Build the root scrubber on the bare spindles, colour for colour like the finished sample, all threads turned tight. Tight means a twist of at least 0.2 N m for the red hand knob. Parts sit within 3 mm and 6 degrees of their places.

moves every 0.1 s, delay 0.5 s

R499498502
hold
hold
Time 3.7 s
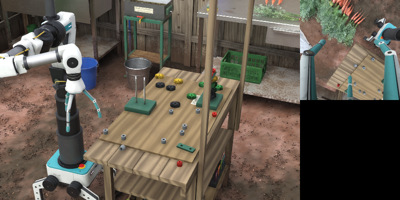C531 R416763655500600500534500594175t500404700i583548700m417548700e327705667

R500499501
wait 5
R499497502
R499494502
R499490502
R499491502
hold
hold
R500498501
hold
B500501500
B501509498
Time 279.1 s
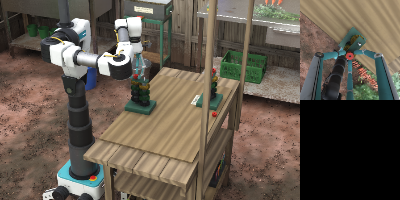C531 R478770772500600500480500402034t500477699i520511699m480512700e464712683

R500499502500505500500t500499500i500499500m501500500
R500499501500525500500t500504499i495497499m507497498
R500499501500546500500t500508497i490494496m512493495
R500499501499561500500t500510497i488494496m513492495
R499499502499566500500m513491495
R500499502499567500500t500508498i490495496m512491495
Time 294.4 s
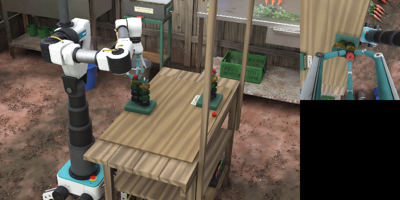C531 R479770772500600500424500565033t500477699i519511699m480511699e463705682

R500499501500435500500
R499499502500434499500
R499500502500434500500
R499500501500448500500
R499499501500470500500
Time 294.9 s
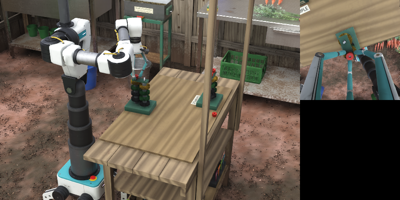C531 R479771772500600500408500461033t500477699i519511699m480511699e464709683

hold
hold
hold
hold
Rt500505500i496498500m504498500
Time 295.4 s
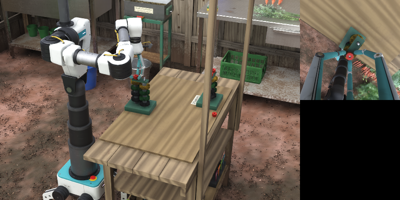C531 R479771772500600500474500403033t500477699i519511699m480511699e464711683

hold
Rt500505500i496498500m504498500
Rt500500499i496498500m504498500
Rt500502500i498499500m502499500
Rt500510497i489493496m511494496
Rt500518494i480488491m520489491
Rt500522492i475485489m525486489
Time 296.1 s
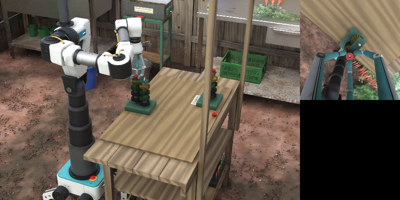C531 R479771772500600500479500402026t500481700i517510699m483510699e464712683

R500499501499514500500i476486489
R500499501499537500500t500520493m523486490
R500499501500556500500
R500499501500565499500
R500499501500568499500
R500499501500569500500
R500499501500569500500
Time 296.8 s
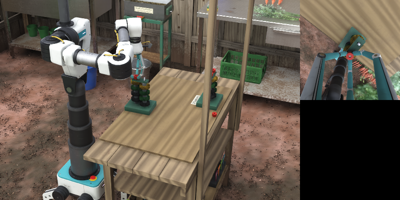C531 R479771772500600500476500403020t500483699i514508699m486509699e464712683

R500499501500568500500
R500499501500562500500
R500499501500553500500
R500499501500545500500e499492498
R500499501499541500500t500518493i476485489m523484489
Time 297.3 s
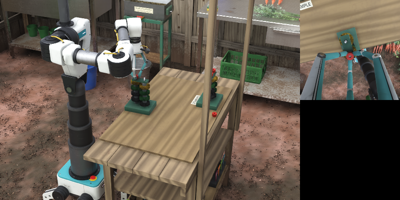C531 R479771772500600500404500472020t500484699i514509699m486509699e464709683

R500499501499539500500
R500499501500539500500
R500499501500539500500
R500499501500539500500
R500499501500539500500
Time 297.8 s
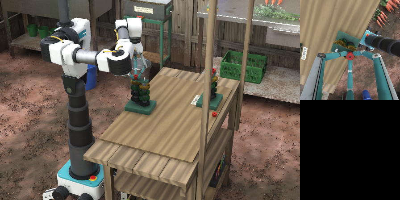C531 R479771772500600500416500554020t500484698i514509699m486509699e463707682

R500499501499539499500
R500499501499539499500
R500499501500539500500
R500499501500539500500
R500499501500540500500
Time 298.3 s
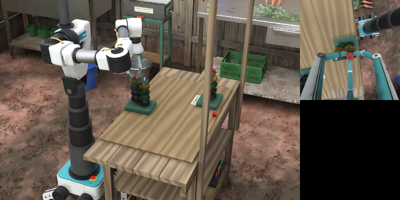C531 R479771772500600500461500592020t500484698i514509699m486509699e463704682

R500499501500540500500
R500499501500539500500
R500499501500539500500
R499499501499539500500
R499499501499539500500t500518494m521483490
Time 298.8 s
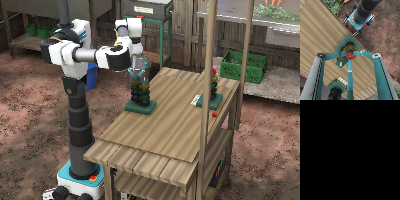C531 R479771772500600500513500599020t500484698i514509699m486509698e463701682

R499499501500539500500
R499499501500539500500
R499499501500540500500i474487489m521482490
R500499501500540500500
R499499501500540500500
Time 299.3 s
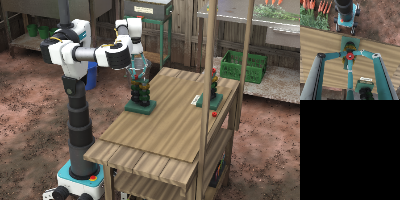C531 R479771772500600500567500574020t500484698i515508699m487509698e462699682

R499499501500539500500
R499499501499539500500i473489489m519482490
R499499501499539500500
R499499502500540500500
R500499501500534500500i471490488m518480490
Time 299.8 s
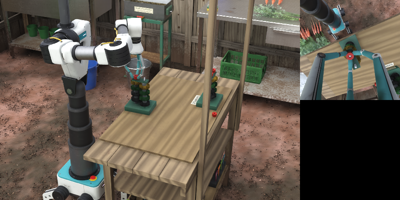C531 R479771772500600500597500523020t500483698i515507699m487509698e462696682

R500499501500526500500
R500499502500518500500i471492488m517479490
R500499502500515500500
R500499502500514500500
R500499502499514500500t501519494i470493488m516478490
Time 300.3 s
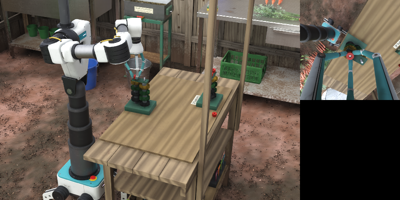C531 R479771772500600500591500459021t500483698i516506699m488510698e461693682

R500499502499513499500
R500499502500497500500t501519494i469494488m515477490
hold
hold
hold
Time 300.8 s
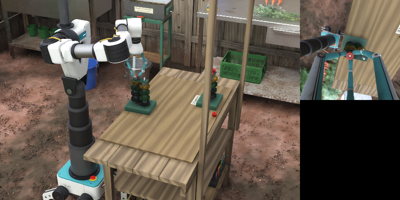C531 R479771772500600500577500436021t500483698i516506699m488510698e461692682

hold
R499499501t501511497i482495494m511488495
R499497501t500502499i497499499m502498499
R499492501t500499500i501500500m499500500
R499484501t500499500i501501500m498500500
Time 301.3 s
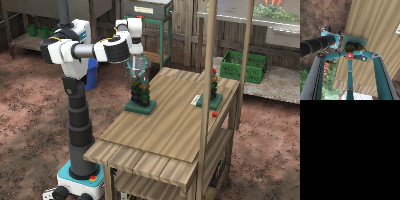C531 R479771772500600500578501437020t500483699i515507698m486508698e461692683

R499473502t500498500i501501500m498500500
R499466502t500498500i501501500m498501500
R499467502t500493500i506504500m494504500
R499474501i506504500m494504500
R499485501i504504500m495503500
Rm497501501
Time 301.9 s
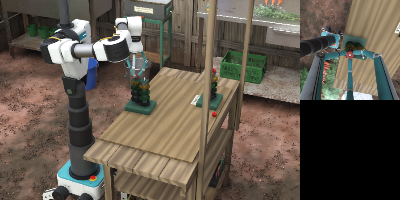C531 R479768772500600500578500437025t500481699i517508699m485509699e461690682

hold
Rt500499501
hold
hold
B500506500
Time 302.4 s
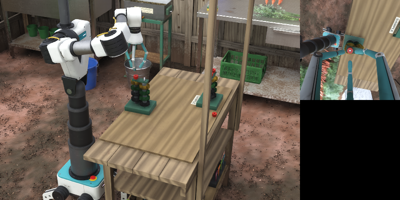C531 R479757772500600500577500437039t500474699i523512699m478513699e459684683

B500516500
B501528500
B501539500
B502548500
B502556500
B502561500
B501564501
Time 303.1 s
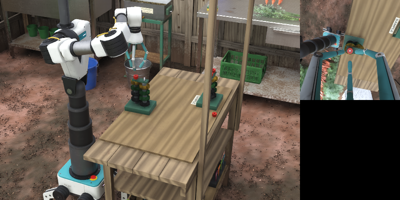C531 R479756773500600501577501437041t500473700i523513699m476513700e460684686

B501566501
B502567500
B502565500
B502561500
B501555501
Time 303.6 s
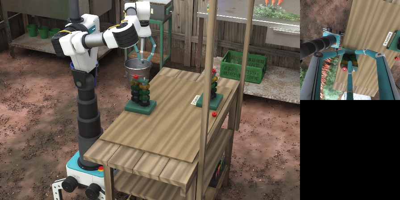C531 R490757795500600500578500437041t500473700i523513699m476513700e472684711

B501548500
R498499498500500499500 B501539500
B501529500
B501517501
B500507500
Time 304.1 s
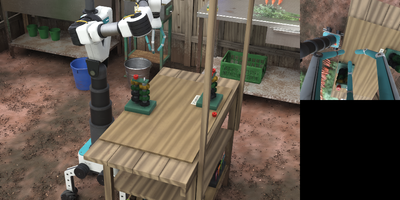C531 R506757831499600500578500437041t500473700i523513699m476513700e486684741

R497498496
B500500500
B500502500
B500505500
B500506500
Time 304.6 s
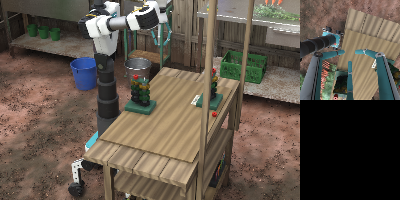C531 R514757849500600499578500437041t500473700i523513699m476513700e494684757

B501506500
B500506500
B500507500
B500507500
B501508500
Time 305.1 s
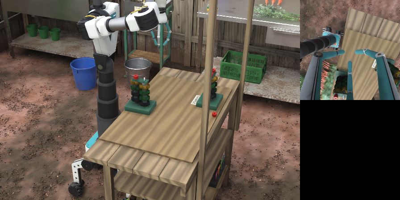C531 R514756847500600500578500437041t500473700i523513699m476513700e494684759

B500508500
B500509500
B500510500
B501510500
B500510500
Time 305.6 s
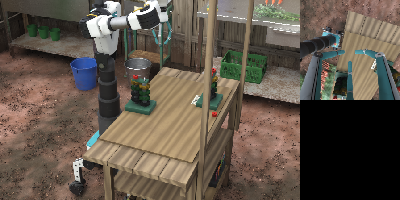C531 R516757851500600500578500437041t500473700i523513699m476513700e496683762

B500511500
B500511500
B501511500
B501511500
B500511500
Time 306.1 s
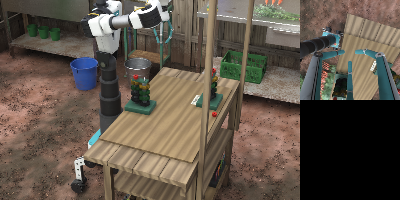C531 R518756856500600500578500437041t500473700i523513699m476513700e498684767

B500511500
B500510500
B500510500
B500510501
B501509500
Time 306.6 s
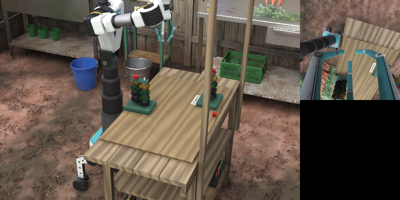C531 R520757861500600500578500437041t500473700i523513699m476513700e501684772

B501508500
B500508500
B500508500
B500507500
B500505500
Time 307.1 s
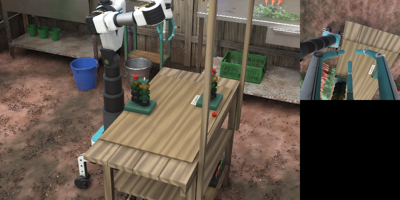C531 R523757866500600500578500437041t500473700i523513699m476513700e503684777

B500504500
B500504500
B500503500
B500502500
hold
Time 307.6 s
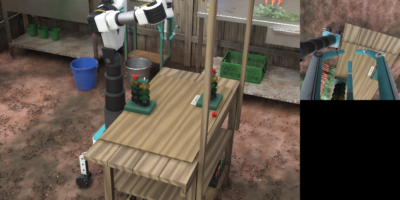C531 R524757870500600500578500437041t500473700i523513699m476513700e505684781

hold
hold
hold
hold
hold
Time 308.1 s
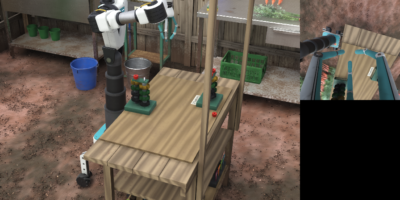C531 R525757872500600500578500437041t500473700i523513699m476513700e505684782

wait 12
R505497489i501501501m499501500
R512495476500498500500
R520492461500492500500
R523491453500484500500
R525490449500479500500
R526490448499476500500
R526490448499476500500
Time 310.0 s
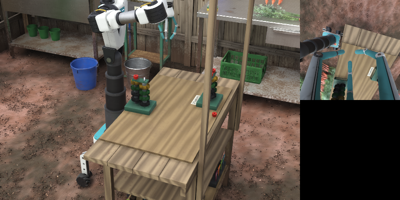C531 R526756871500600500578500437042t500473700i523513699m476514700e505684782

R526491448499476500500
R526492448499476500500
R527494448499476499500
R527495447499476499500
R527497447499476500500
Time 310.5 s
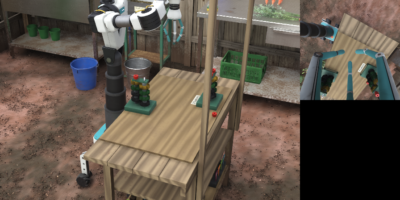C531 R534753853500600501588500453043t500473700i524514700m476514700e496689768

R526498447499476500500e486508486
R526499448499476500500
R526501448499476499500
R526503448499476499500
R526506447499476500500
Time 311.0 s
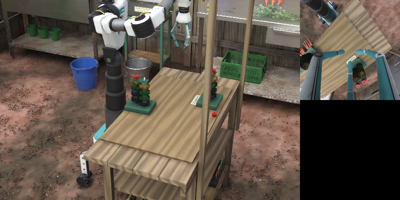C531 R547750826500600500600500491043t500473700i524514700m476514700e489694758

R526508448499476500500
R526511449500476500500
R526514450500476499500
R525517450499476499500e503509501
R524521451499476499500e506510503
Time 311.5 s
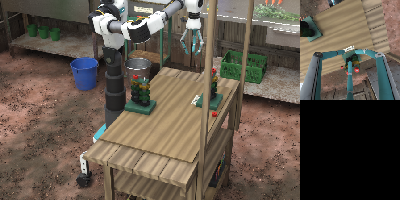C531 R559750802500600500596500528043t500473700i524514700m476514700e484698753

R523525454499476499500e507512504
R522530456499476499500e509515506
R521536459499476499500e512516508
R519540463499476499500e512517509
R516545467499476499500
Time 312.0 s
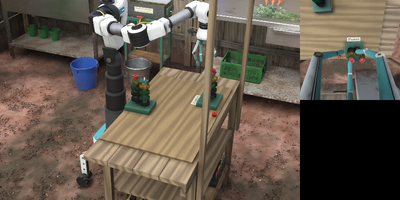C531 R569755780500600501582500557043t500473700i524514700m476514700e484703753

R514549472499476499500
R511552477499476499500
R509554482499477499500
R506556488499478499500
R504554492499481499500e508524511
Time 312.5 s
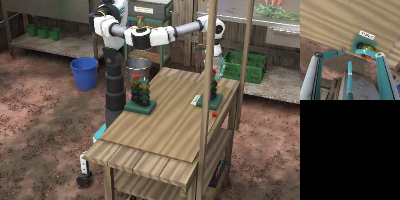C531 R580770758500600501553499585043t500473700i524514700m476514700e489709756

R502546496499488500500
R500533499499494500500
R499518501
R499507502
hold
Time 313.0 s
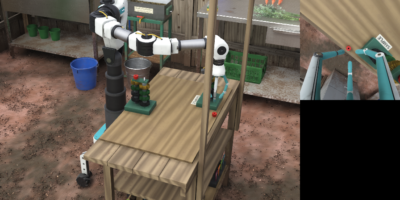C531 R585794747500600501520499598043t500473700i524514700m476514700e494720760

hold
hold
hold
hold
R498497502
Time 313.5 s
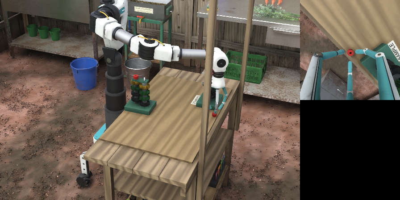C531 R586808746499600500509500600043t500473700i524514700m476514700e495726763

hold
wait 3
R498507503
R498515504
R497521504
R498519503500500499500
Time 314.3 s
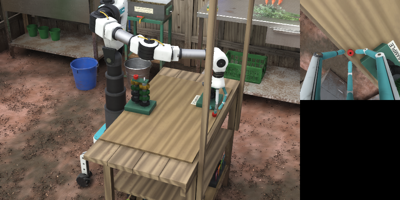C531 R586808746500600500509500600043t500473700i524514700m476514700e495726763

R498512502
hold
R499499501500500500500
R499499502
hold
Rt500504500i497498500m503498500
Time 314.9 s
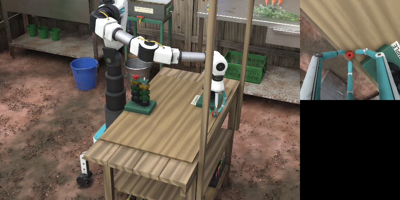C531 R586815747500600500509500600043t500473700i524514700m476514700e495729763

Rt500509500i492495500m507496500
Rt500512500i489494500m510494500
Rt500506500i495497500m504497500
Rt500504500i496498500m505497500
Rt500505498i494496497m505497498
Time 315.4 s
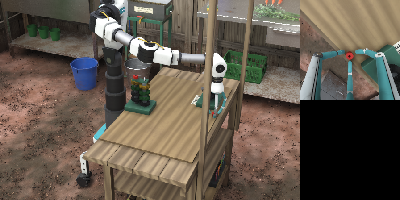C531 R586816747500600500509500600043t500473700i524514700m476514700e495730763

Rt500510496i487492495m512493495
Rt500514495i482489493m517490493
R498497501m518490493
R494490502i482489493
R488481504500498500500t500513496
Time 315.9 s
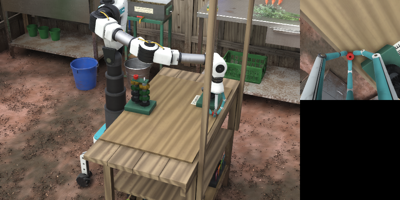C531 R586816747500600500509500600024t500483700i516509700m483510700e495730763

R480473506500492500500
R474470507500485500500e473485473
R468469507500480500500
R465470508500479500500
R464470509500478500500
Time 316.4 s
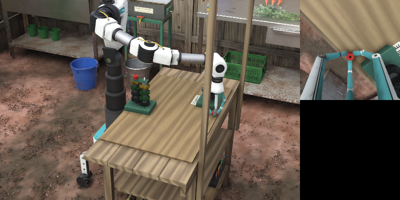C531 R585816746500600500509500600021t500484699i514509700m484509699e494730763

R463471509500478501500
R463472509501478501500
R463473509501478501500
R462474510501478501500
R461474510500478501500e469488485
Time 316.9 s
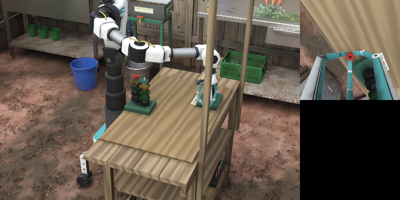C531 R576805749501600500491500600021t500484699i514509699m484509699e481724750

R461474510500478500500e468488486
R461474509500478500500e467488487
R461475509500478501500
R461476509500477501500
R461477510500477501500
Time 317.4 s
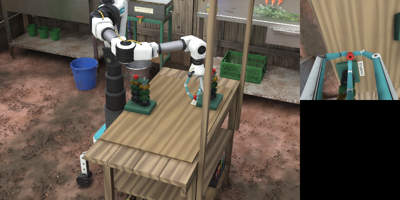C531 R558792753501600500455500589021t500484699i514509699m484509699e466719741

R460477510501478501500
R459477510500478501500
R459478510500478501500
R459480510500478500500
R459480510501478500500m518491494
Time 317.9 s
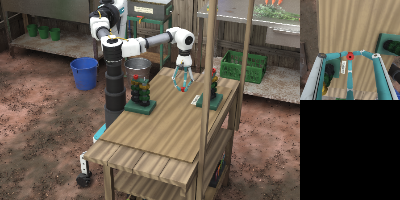C531 R541781756501600499428501569021t500484699i514509699m484509699e451714736

R459481510500478501500
R458482510500478501500
R457484510500478501500
R457485509500478501500
R456490509500479501500
